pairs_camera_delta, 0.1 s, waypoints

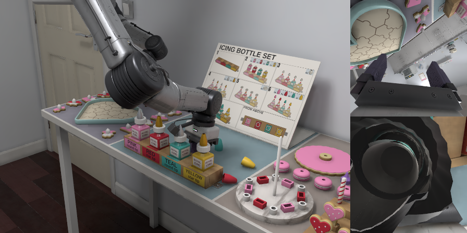R 70 119 1170, -11 95 29, -65 -29 70, 26. L -165 -127 1449, -54 80 -28, 14 -24 -96, 94. Base. Camera 570, 0 -93 -38

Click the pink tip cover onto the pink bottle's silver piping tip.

R: position x=+0 y=-19 z=-8 rotation rx=+0.0 ry=-0.2 rz=-0.7 grip=-9 | L: position x=-1 y=+0 z=+0 rotation rx=+0.0 ry=+0.2 rz=-0.4 | base forward=+0 left=+0 turn_left=+0.0
